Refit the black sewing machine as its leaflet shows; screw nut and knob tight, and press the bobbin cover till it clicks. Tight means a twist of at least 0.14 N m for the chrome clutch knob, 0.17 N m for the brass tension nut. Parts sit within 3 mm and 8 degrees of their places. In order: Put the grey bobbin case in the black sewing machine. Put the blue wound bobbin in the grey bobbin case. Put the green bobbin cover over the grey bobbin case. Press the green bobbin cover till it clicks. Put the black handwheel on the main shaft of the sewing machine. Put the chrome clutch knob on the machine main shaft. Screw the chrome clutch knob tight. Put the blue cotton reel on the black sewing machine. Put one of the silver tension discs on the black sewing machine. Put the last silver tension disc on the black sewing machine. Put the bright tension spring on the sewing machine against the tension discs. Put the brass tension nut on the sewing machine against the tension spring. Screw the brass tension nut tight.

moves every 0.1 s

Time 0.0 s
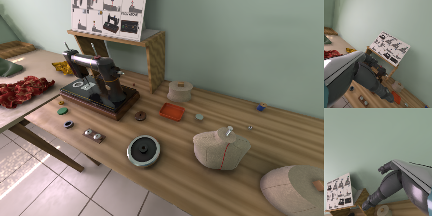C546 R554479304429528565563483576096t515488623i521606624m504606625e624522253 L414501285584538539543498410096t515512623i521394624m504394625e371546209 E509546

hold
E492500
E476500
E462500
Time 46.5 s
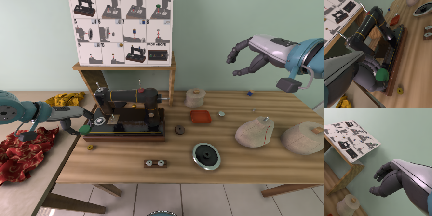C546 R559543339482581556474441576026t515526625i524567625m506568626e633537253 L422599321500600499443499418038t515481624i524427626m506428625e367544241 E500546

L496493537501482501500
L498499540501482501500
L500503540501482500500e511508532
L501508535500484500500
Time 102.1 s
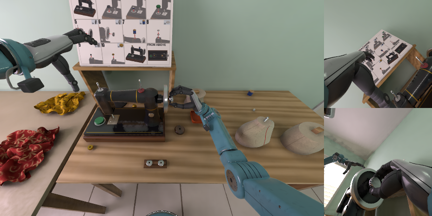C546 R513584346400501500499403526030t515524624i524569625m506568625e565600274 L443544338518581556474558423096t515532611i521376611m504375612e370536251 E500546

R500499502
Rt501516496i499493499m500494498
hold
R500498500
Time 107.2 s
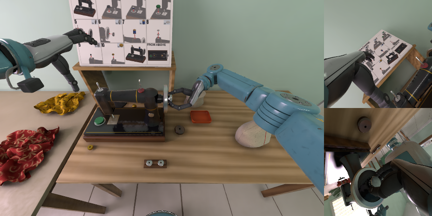C546 R512584346400501500501549413030t518525624i524571625m506569625e578557300 L443544338518581556474559423096t515532611i521376611m504375612e370536251 E500546

Rt501500500i500501500m500501500
R500501501502500501500t500499500i500501500m500501500
R500501500505500501500t500498500i500501500m500501500
R500501500520500500500t500497500i500502500m500502500
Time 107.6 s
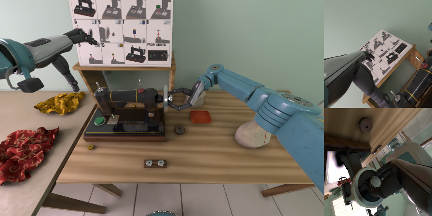C546 R512584346400501500500553415034t518523624i524573625m506571625e580557300 L443544338518581556474558423096t515532611i521376611m504375612e370536251 E500546

R501501500536500500500t500496500i500503500m500503500
R501500500547500500500i500502500e547494483
R500500500552500500500m500502500
R500500500554499500500t499499500i500499500
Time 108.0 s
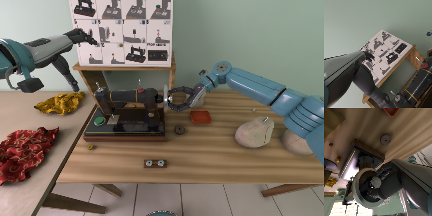C546 R512584346400501501500588452039t518520624i524575625m506574625e597555293 L443544338518581556474559423096t515532611i521376611m504375612e370536251 E500546

R501500500554499500500t498499500
R501500500554500500500m501500500e531504477
R501500500554500500500
R500501500554500500500t499500500
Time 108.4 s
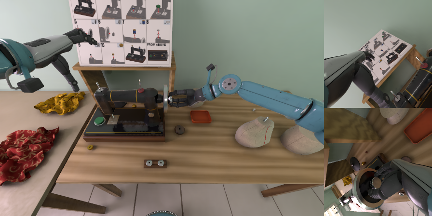C546 R512584347400501500501593538040t516519624i524574625m506575625e610557284 L443544338518581556474558423096t515532611i521376611m504375612e370536251 E500546

R500501500554500500500
R500500499554500500500
R500500499553500500500
R499500499553500501500
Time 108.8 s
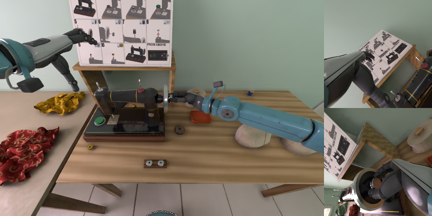C546 R512583346400501500500539592040t516519624i524574625m507575625e614567276 L443543338518581556474558423096t515532611i521376611m504375612e370536251 E500546

R500502501554500501500
R501502501554500501500
R501502501553500500500
R501502501553501500500
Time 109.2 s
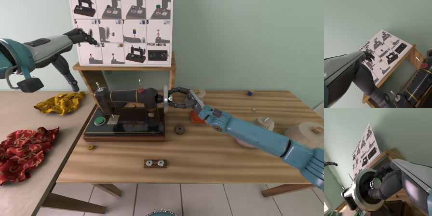C546 R512583346400501499499472596040t516519624i524574625m507575625e607581273 L443543338518581556474558423096t515532611i521376611m504375612e370536251 E500546

R500501501554500501500
R499501501554500501500e461508523
R499500501553500501500
R500500500538500500500
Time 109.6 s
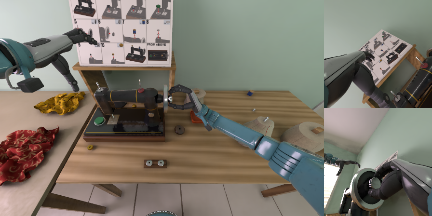C546 R512584346400501501500408539040t516519624i524574625m507575625e592585281 L443543338518581556474558423096t515532611i521376611m504375612e370536251 E500546

R500500500516499500500
hold
R500499501500500500500
hold
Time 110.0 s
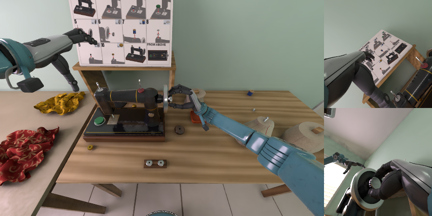C546 R512584346400501500499403525040t516519624i524574625m507575625e588585283 L443543338518581556474558423096t515532611i521376611m504375612e370536251 E500546

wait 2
R500500500499500500500i500499500m500498500
R500500500498500500500t499505500i500495500m500495500
Rm500495500
R500500500499500500500t500501500i500495500m500495500
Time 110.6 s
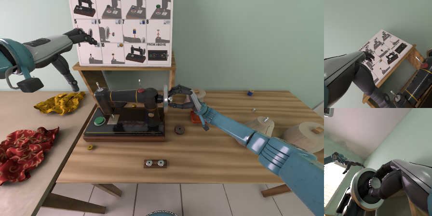C546 R512584346400501500499404527036t515521624i524571625m507571626e589585283 L443543338518581556474558423096t515532611i521376611m504375612e370536251 E500546

R500499500498500500500t500501500i499499500m500499500
R500500500495500500500t501508498i499497499m500497498
R500500501478500500500t501516496i499494498m499494497
R500500501458500501500t502519496i499492498m499492497
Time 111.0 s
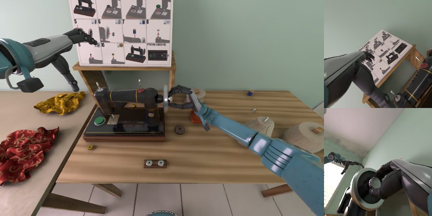C546 R512584346400501500499408540031t515522624i524568625m507568624e592585281 L443544338518581556474558423096t515532611i521376611m504375612e370536251 E500546

R501499500448501501500
R501499500446501500500t502521495i499491498m500493498
R501499500446500500500
R501499500446500500500
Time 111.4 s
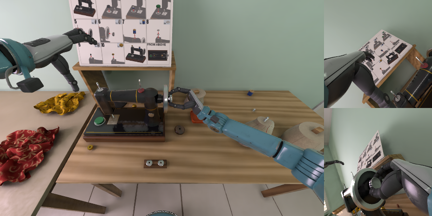C546 R512584346400501500500453588030t514522624i524568625m506567624e607582273 L443543338518581556474559423096t515532611i521376611m504375612e370536251 E500546

R500499500447501500500t504521495
R500499500448501500500
R500499500451500500500
R501499501453500500500e507449521
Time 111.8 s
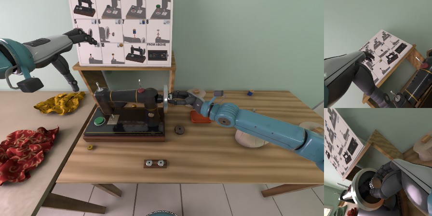C546 R512584346400500500500528596030t513523624i524568625m506568625e614568276 L443543338518581556474558423096t515532611i521376611m504375612e370536251 E500546

R501499502453501499500e500466516
R501499501450501500500
R501499501447500500500
R500499501447499500500t506519495m500491497
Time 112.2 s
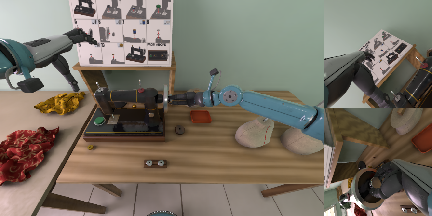C546 R512584346400501501501589546030t513523624i524568625m506569625e612558283 L443544338518581556474558423096t515532611i521376611m504375612e370536251 E500546

R500499501447500500500
R500499502447500500500e470491524
R500499502446500500500
R500500502446501500500
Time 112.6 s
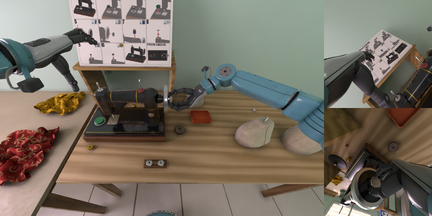C546 R512584346400501500501595470030t516524624i524569625m507569625e600555292 L443544338518581556474558423096t515532611i521376611m504375612e370536251 E500546

R500500502448501500500t502518495i498488497
R500500503450501501500
R500500502460501501500
R500500501479501501500
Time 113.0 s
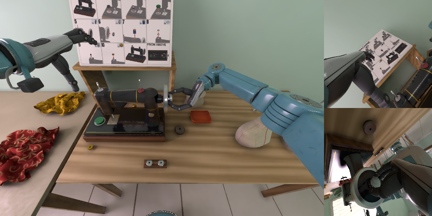C546 R512584346400501500501554416030t517524624i524570625m507569625e581557299 L443544338518581556474558423096t515532611i521376611m504375612e370536251 E500546

hold
R501501501499500500500
R500501501500500500500
Rt500518496
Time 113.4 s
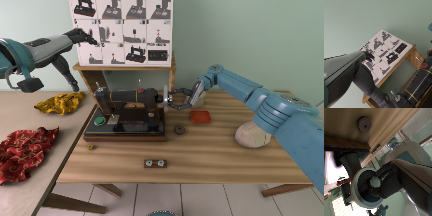C546 R512584346400501500501549413030t517524624i524570625m507568625e579557300 L443543338518581556474559423096t515532611i521376611m504375612e370536251 E500546

Rt500514497i499490498m499492498
Rt500505499i500496499m500497499
R500500501501500500500t501500500i500501500m500501500
R500500501502500500500t500499500i500501500
R499501501504500500500t500498500i500502500m500502500
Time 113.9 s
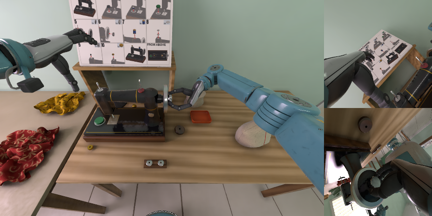C546 R512584346400500500501551414033t517523624i524572626m506570625e579557300 L443544338518581556474558423096t515532611i521376611m504375612e370536251 E500546

R500501501518501500500t500498500i500502500m500502500
R500501501535500500500t500497500i500503500m500503500
R501500500547500500500
R501500500552500500500i500501500e547496480
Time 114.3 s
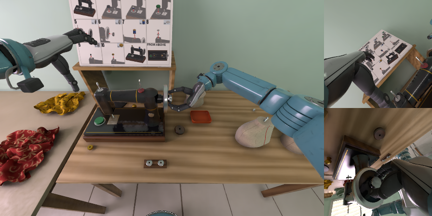C546 R512584346400500500500582443039t517520624i524575626m506574625e592556296 L443544338518581556474559423096t515532611i521376611m504375612e370536251 E500546

R501500499553500499500m500501500
R501500499554500499500t499499500
R500500500554500500500
R500501500554500500500
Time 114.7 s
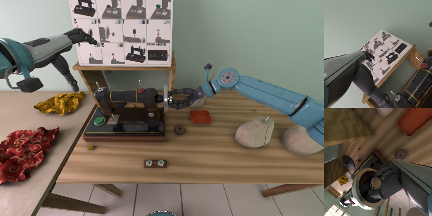C546 R512584346400501500501599517040t516519624i524575626m506574625e607557286 L443543338518581556474559423096t515532611i521376611m504375612e370536251 E500546

R500501500554500500500e520509479
R501500500554500500500t499500500
R501500499553500500500
R500501499552499500500
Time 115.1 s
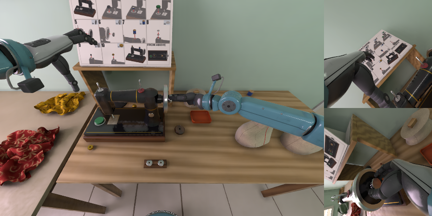C546 R512584347400501500501565576041t516519624i524575626m506574625e614563279 L443544339518581556474559423096t515532611i521376611m504375612e370536251 E500546

R499500499552499501500
R500501500552500501500
R501502500553501501500
R500502501553501500500
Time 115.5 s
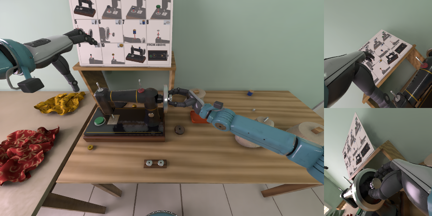C546 R512583346400501500500485599041t515519624i524575626m506574625e610578273 L443544338518581556474558423096t515532611i521376611m504375612e370536251 E500546

R500502501553500500500
R500501501554500500500
R500501501554500501500
R499501500553499501500
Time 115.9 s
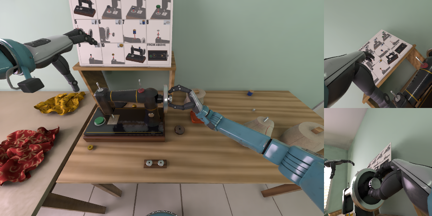C546 R512584346400501501499426567041t515519624i524575626m506574625e597585278 L443544338518581556474558423096t515532611i521376611m504375612e370536251 E500546

R499500500541499500500
R499500500521500500500
hold
hold
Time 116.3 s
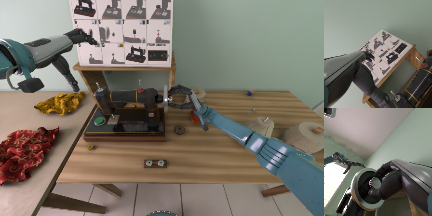C546 R512584346400501500500403525041t515519624i524575626m506574625e587585283 L443544338518581556474558423096t515532611i521376611m504375612e370536251 E500546

hold
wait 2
R500500500499500500500t500505500i499494500m500495500
hold
R501500501498500500500i500494500m500495500
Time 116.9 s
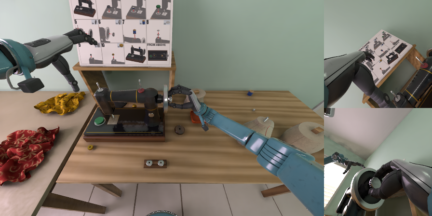C546 R512584346400501500499403526036t515521624i524572626m506572625e588585283 L443544338518581556474558423096t515532611i521376611m504375612e370536251 E500546

Rt500501500i500499500m500499500
R500499500498500500500t500508499i500496499m500497499
R500500500495500500500t501517496i499493498m500493497
R500500500477500500500t502522494i499491497m500491496
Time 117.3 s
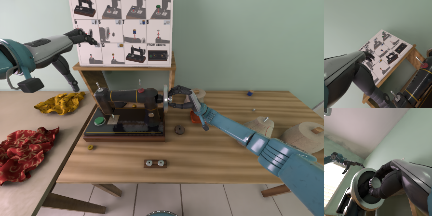C546 R512584346400501500499404529032t515522625i524569625m506569625e589586282 L443544338518581556474558423096t515532611i521376611m504375612e370536251 E500546

R501499501458500500500
R501499500449500501500t502521494i498490497m499491497
R501499500447501501500i498490498
R501499501446501500500
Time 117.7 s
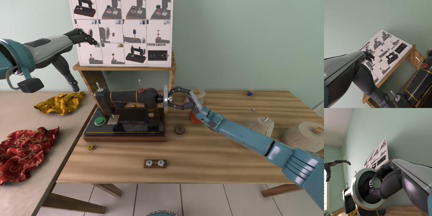C546 R512584346400500500500444583030t514523624i524568625m506568624e603585274 L443544338518581556474559423096t515532611i521376611m504375612e370536251 E500546

R501499501446500500500m500492498
R501499500446500500500
R501499500447501500500
R501499500451501500500e513455517
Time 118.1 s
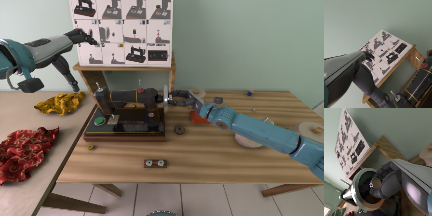C546 R512584346400500500500519598030t513523624i524568625m506568625e612574274 L443544338518581556474559423096t515532611i521376611m504375612e370536251 E500546

R501499501455500500500t505521495m500491497e507450521
R501500502454500499500e501463517
R501500501451500499500
R501499501448500500500
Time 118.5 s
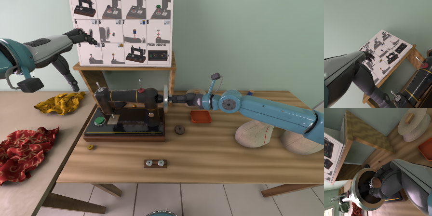C546 R512584346400501501501577564029t514523624i524568625m506568625e613559281 L443543338518581556474559423096t515532611i521376611m504375612e370536251 E500546

R501499501447500500500t504520495m500492497
R500499501447500500500t504519495i499491497
R500499501447500500500t503518495
R501499502447500501500t503517496e465494524
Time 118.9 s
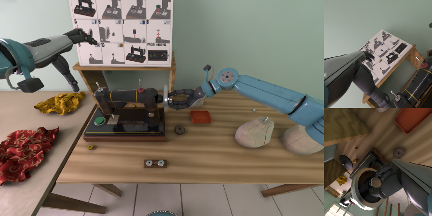C546 R512584346400501500501600501030t516524624i524568625m506568625e604556289 L443544338518581556474558423096t515532611i521376611m504375612e370536251 E500546

R501499502447500501500t502518495i498490497
R501499502448500500500t502520495i498489497m500491497
R500499502449501500500i498488497
R500499501458501500500
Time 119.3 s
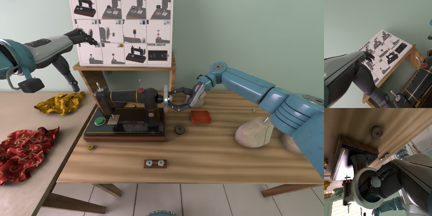C546 R512584346400501500501566425029t516525624i524569625m506569625e586556298 L443544338518581556474558423096t515532611i521376611m504375612e370536251 E500546

R501500501477500500500i498487497
hold
hold
hold
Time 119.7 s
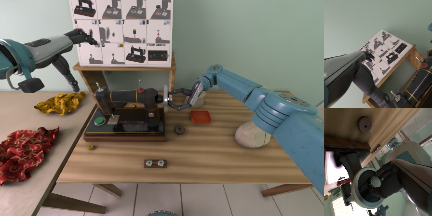C546 R512584346400501500501549413029t516525624i524570626m506569625e578557300 L443544339518581556474558423096t515532611i521376611m504375612e370536251 E500546

R500500501t501516496i498489497m500492497
R500500501502501500500t500507499i499495499m500496499
Rt500499500i500501500m500501500
R500500501505500501500t500499500i500501500
R500500501520500500500t500498500i500501500m500501500
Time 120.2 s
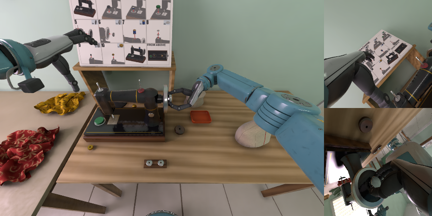C546 R512584346400501500500552415033t516523624i524572626m506571626e579557300 L443544339518581556474558423096t515532611i521376611m504375612e370536251 E500546

R500501500537500500500t500498500i500501500m500501500
R501501500548500500500t500496500i500504500m500503500
R500501500552500500500m500504500
R500500500554500500500m500502500
